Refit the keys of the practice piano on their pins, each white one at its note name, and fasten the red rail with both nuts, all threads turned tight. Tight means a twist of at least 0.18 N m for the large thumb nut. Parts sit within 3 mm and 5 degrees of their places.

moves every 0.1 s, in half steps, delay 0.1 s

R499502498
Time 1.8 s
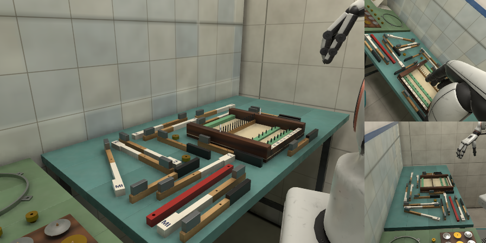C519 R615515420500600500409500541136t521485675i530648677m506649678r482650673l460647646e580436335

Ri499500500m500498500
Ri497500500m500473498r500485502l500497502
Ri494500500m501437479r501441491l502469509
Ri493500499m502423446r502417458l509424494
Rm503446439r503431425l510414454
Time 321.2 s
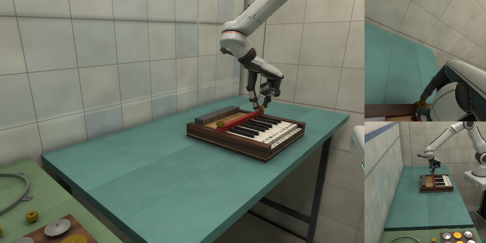C519 R576564496503600503596496527008t521544677i523585678m510563598r486559589l470558580e608444424

Rt501496500i499505500
Rt496497500i503503500
Rt488500500i511500500
R502502499t483506500i516495500
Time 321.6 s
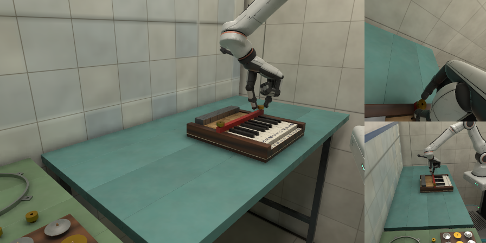C519 R576565496503600503596496527015t521540677i524589679m510563598r486559589l470558580e608444424

Rt484509500i515492500
Rt493510500i507491499
Rt504512499i498488497
Rt511514498i493485495
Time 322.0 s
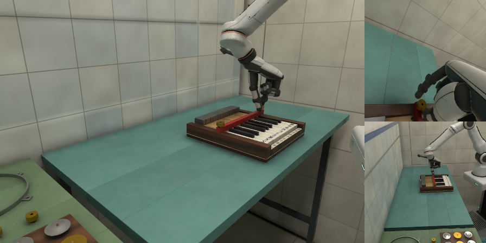C519 R576565496503600503596496527001t504550677i540580678m510563598r486559589l470558580e608444424

Rt514510499i493489497
hold
Rt514509498i494490496
Rt514510497i494489495
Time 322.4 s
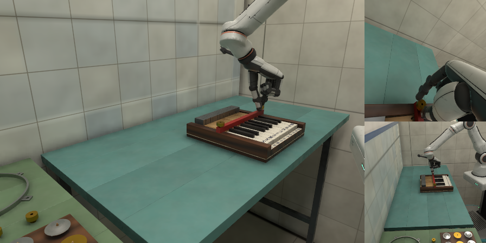C519 R576564496503600503596496527000t507550677i536579679m510563598r486559589l470558580e608444424

Rt515511496i493489494
Rt515513495i493488494
Rt515515495i493487494
Rt513517495i494486495
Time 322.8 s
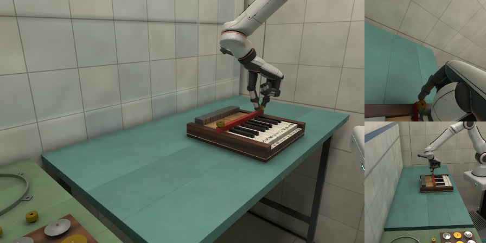C519 R576565496503600503596496527007t514545677i531583678m510563598r486559589l470558580e608444424

Rt510518495
Rt503500499i498501500
Rt500498499i499503500
Rt500496500i499505500
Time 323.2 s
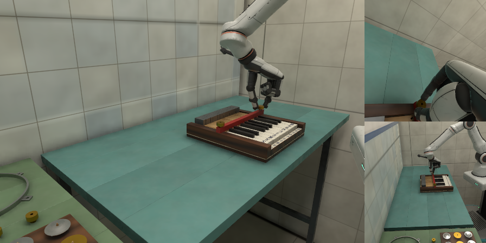C519 R576565496503600503596496527010t524543677i522585678m510563598r486559589l470558580e608444424

Rt498497500i501504500
Rt491499500i508502500
Rt484503500i514497500
Rt482508500i516492500
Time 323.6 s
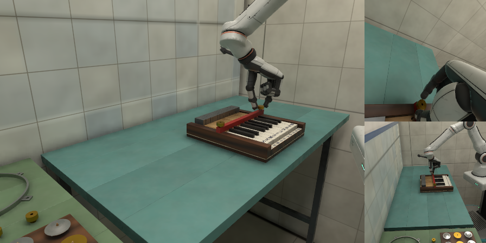C519 R576565496503600503596496527015t518540677i527589678m510563598r486559589l470558580e608444424

Rt489509500i510491500
Rt500511499i502489498
R500502500t509514498i494486496
Rt512515498i492485495
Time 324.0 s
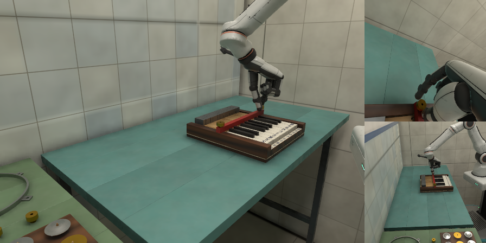C519 R576565496503600503596496527000t505551677i539577677m510563598r486559589l470558580e608444424

Rt513509499i494490497
Rt514509499i495491496
Rt514509498i494491496
Rt515510497i494490495
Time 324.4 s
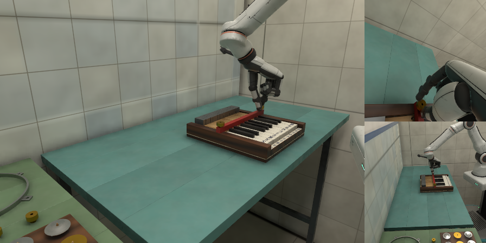C519 R576565496503600503596496527000t508550677i536578678m510563598r486559589l470558580e608444424

Rt515511496i493489495
Rt515513495i493488494
Rt515515495i494487494
Rt513516495i496485495
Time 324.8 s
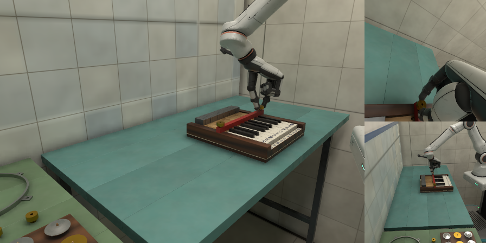C519 R576565496503600503596496527007t515545677i527583678m510563598r486559589l470558580e608444424

Rt511517495i499485495
Rt504499500i498502500
Rt502495500i500504500
Rt500495500i500504500
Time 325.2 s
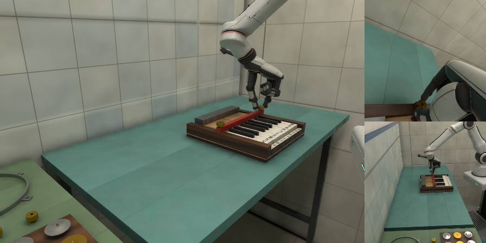C519 R576565496503600503596496527009t523544677i522585678m510563598r486559589l470558580e608444424

Rt494497500i505502500
Rt486502500i511499500
Rt482507500i516494500
Rt485509500i514492500
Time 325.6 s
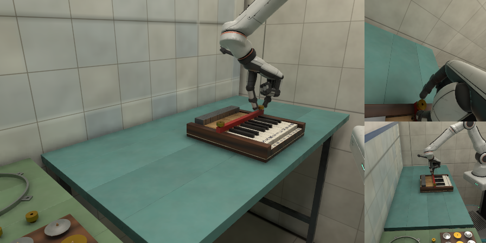C519 R576565496503600503596496527013t513541677i531588679m510563598r486559589l470558580e608444424

R502502499t495510500i505491499
Rt506513499i497488497
Rt512515498i492485495
Rt514510499i494489497
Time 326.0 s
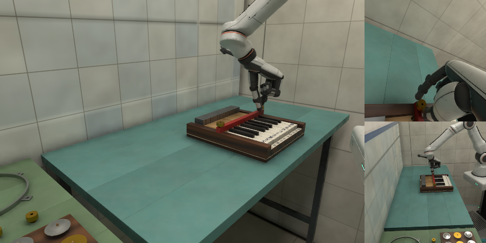C519 R576565496503600503596496527000t505551677i539578678m510563598r486559589l470558580e608444424

Ri494490496
Rt514509498i494490496
Rt514510497i493490495
Rt516511496i493489495
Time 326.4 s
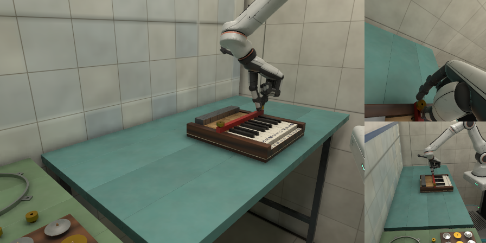C519 R576565496503600503596496527001t508549677i535580678m510563598r486559589l470558580e608444424

Rt516513495i493488494
Rt515515495i494487494
Rt512517495i495486495
Rt509518495
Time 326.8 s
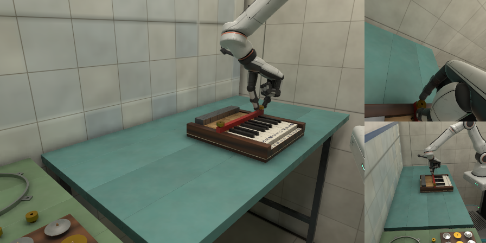C519 R576565496503600503596496527008t518544677i527584678m510563598r486559589l470558580e608444424

Rt503500499i498501500
Rt501497499i499504500
Rt500496500i499505500
Rt497497500i502504500
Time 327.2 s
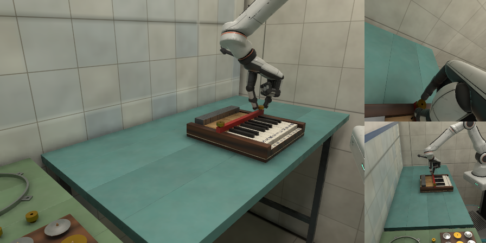C519 R576565496503600503596496527011t523543677i522586678m510563598r486559589l470558580e608444424

Rt489500500i509501500
Rt483504500i515496500
Rt483508500i515492500
Rt491509500i509491500
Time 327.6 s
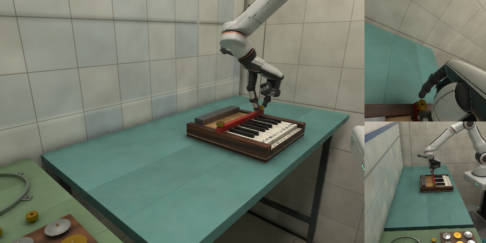C519 R576565496503600503596496527013t513541677i531588678m510563598r486559589l470558580e608444424

Rt502512499i500489498
Rt510514498i493486496
Rt512514498i492485495
Rt513509499i495490496
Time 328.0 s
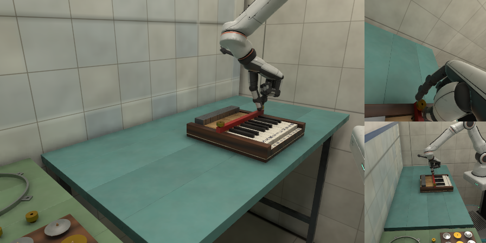C519 R576565496503600503596496527000t506552677i537577678m510563598r486559589l470558580e608444424

Rt514509499i495491496
Rt515509498i495491496
Rt515510497i493490495
Rt515512496i493489495
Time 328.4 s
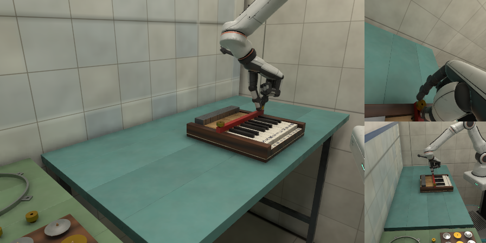C519 R576565496503600503596496527002t509549677i534580678m510563598r486559589l470558580e608444424

Rt515513495i493488494
R500502500t514515495i494486495
Rt513517495
Ri500485495
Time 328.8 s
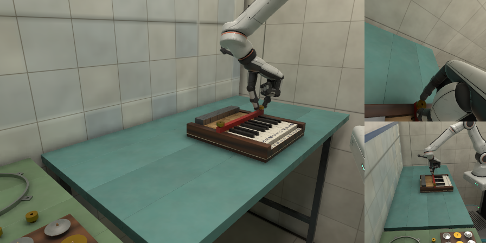C519 R576565496503600503596496527008t519544677i523584678m510563598r486559589l470558580e608444424

Rt503498500i499502500
Rt502495500i500505500
Rt500495500
Rt493498500i506502500
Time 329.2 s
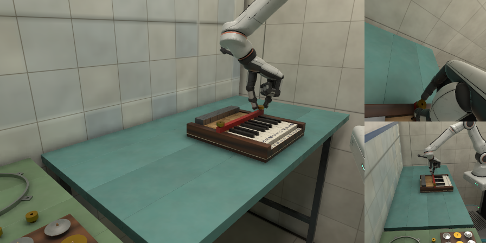C519 R576565496503600503596496527013t524541677i522588678m510563598r486559589l470558580e608444424

Rt485503500i513498500
Rt482508500i516493500
Rt487509499i512491499
Rt497511499i503490498
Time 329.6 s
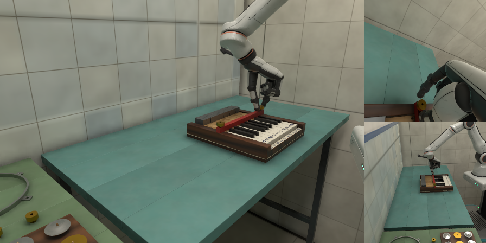C519 R576565496503600503596496527008t506545677i538585679m510563598r486559589l470558580e608444424

Rt507513499i495487497
Rt512515498i492485496
Rt514510499i494490497
hold
